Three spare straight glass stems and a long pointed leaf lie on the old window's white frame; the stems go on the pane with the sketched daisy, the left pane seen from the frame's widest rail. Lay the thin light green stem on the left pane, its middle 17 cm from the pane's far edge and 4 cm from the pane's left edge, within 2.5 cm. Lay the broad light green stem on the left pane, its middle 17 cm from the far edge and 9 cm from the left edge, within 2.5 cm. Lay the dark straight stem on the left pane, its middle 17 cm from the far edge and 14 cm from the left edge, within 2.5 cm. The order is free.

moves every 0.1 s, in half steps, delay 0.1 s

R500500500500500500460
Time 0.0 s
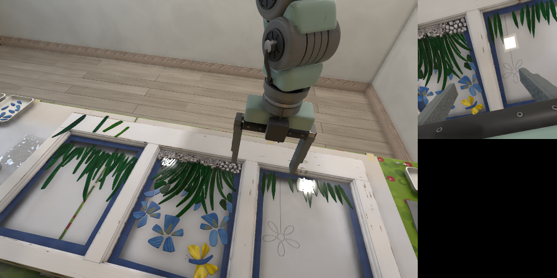C545 R534600330500600500598500479110e513514380

R500502502500500498460
R490504507500500498460e501556518
R477510515500500500500e503562526
R471510517e495552526
R455516526500500502460e476560529
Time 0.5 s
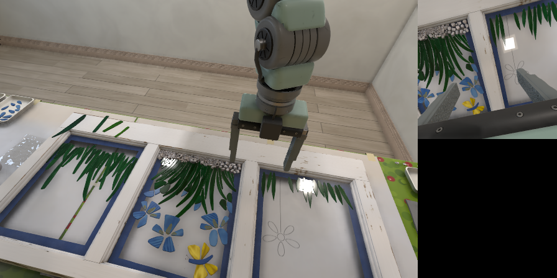C545 R531601332501600500598499479098e513523383

R440520539502500502460e458564536
R432526545502500502460e444560537
R432524541500500502460e440544539
R434522541502500502461e440528537
R430520546e428520540
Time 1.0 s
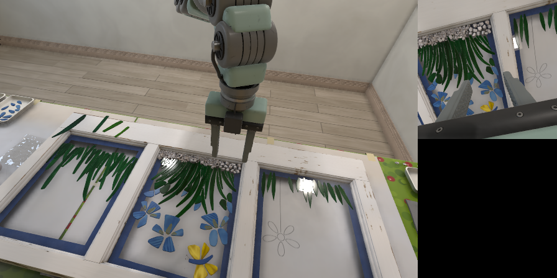C545 R516606341501600499598499479053e501538392

R415524552e404524543
R407526557500502502500e383524548
R405524557e369526545
R405526559
R405528561
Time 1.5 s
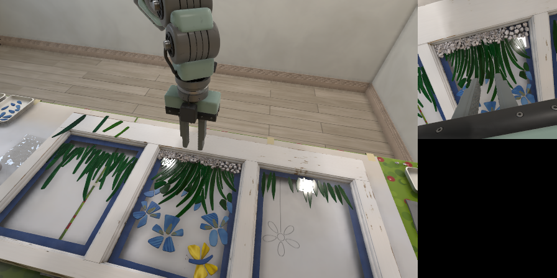C545 R493612355499600499598500478027e474544403

R407528563
R403528563
R405526561
R405526559
R405524557
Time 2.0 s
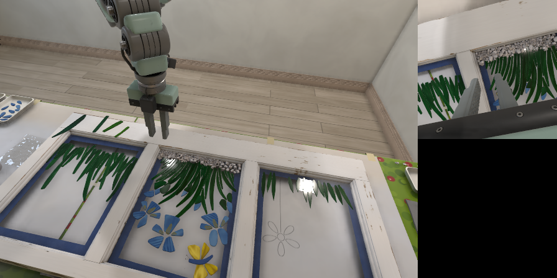C545 R469619372499600499598501478027e444548417

R403524557e421548564
R403524559e430548567
R405520555e436536571
R401524559
R403522559502502498500
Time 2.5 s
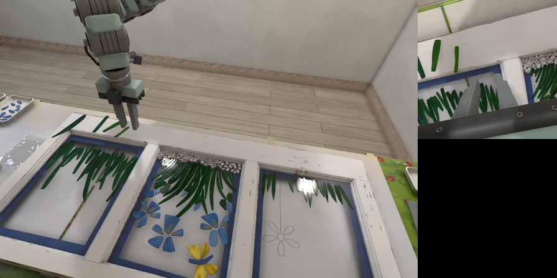C545 R444625387500600499598500478027e424557435

R405522559e452516574
R407522559e458516574
R413520556e464514568
R421516548e473516557
R440512535
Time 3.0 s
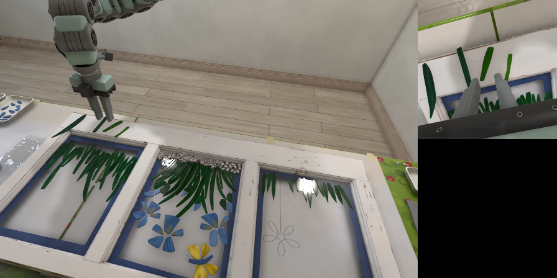C545 R418631403501600500597499478027e410561457

R457508526
R473504515
R488502507
hold
hold
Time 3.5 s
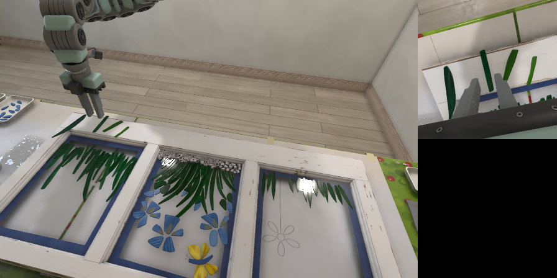C545 R411632407500600500597500478027e408562461

R502500498
R502502500
R504516506500502500500
R505532512
R505542512500502500500
R504542508
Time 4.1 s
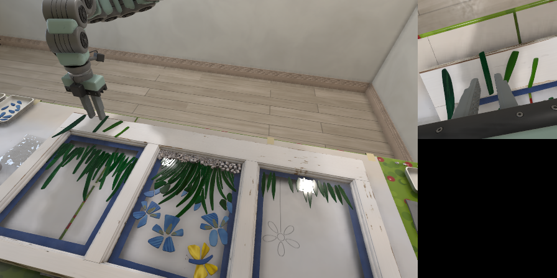C545 R412635408500600500597500477027e409563462

R502532502
R500522498
hold
hold
R498502502
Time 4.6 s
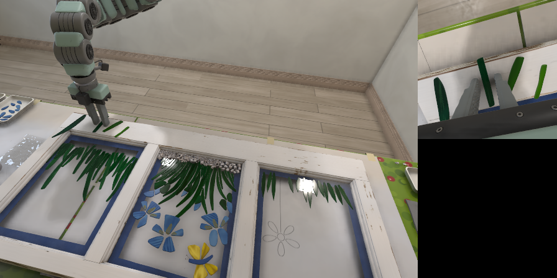C545 R413643409500600500597500476027e411567463

R498502502500502500500
hold
hold
R500502502500500500481
hold
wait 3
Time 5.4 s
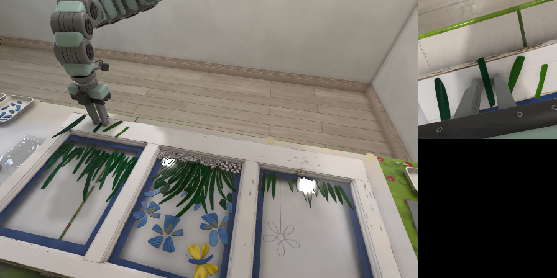C545 R412643409500600500597500476019e411567464

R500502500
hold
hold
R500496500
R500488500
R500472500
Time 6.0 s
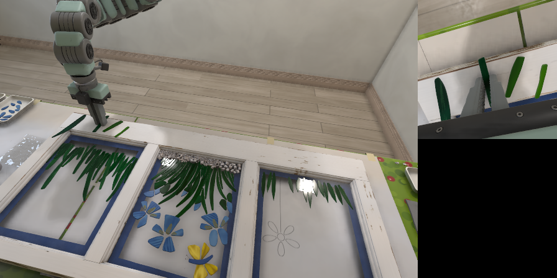C545 R412642409500600500597500476012e411567464

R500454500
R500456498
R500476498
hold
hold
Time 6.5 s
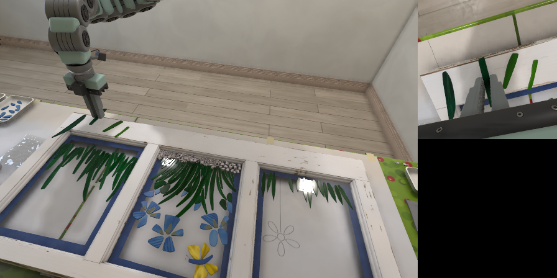C545 R413634409500600500597500476012e409563463

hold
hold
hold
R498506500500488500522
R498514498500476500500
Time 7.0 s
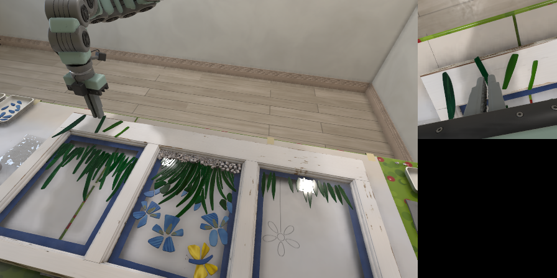C545 R412634409500600500597500476006e409563463

R498516500500470500500
R500512500500472500500e506514500
R500506500500482500500e506514498
hold
R500500498500498502500
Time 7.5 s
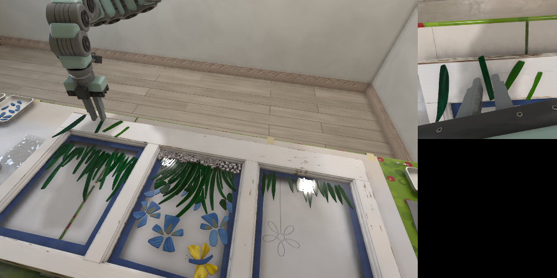C545 R412637409501600500600499497024e410566463

hold
hold
hold
hold
R500514502
R500526502
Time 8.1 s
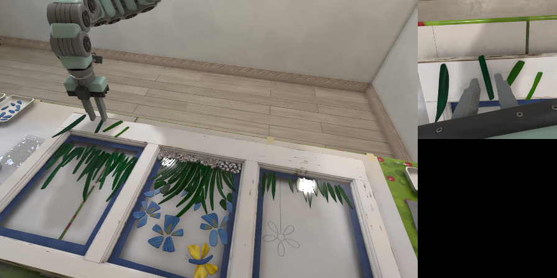C545 R412637409500600500600500497028e410566463

R500528500
R500520498
R500510498
hold
hold
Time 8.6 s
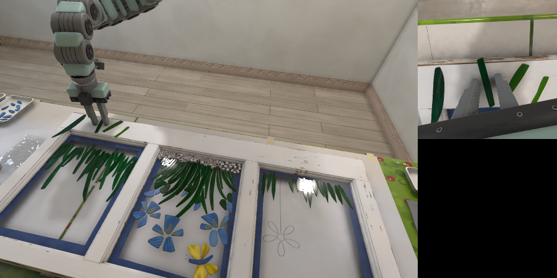C545 R412643409500600500600500497028e411568463

R498502500500500500480
hold
hold
hold
hold
hold
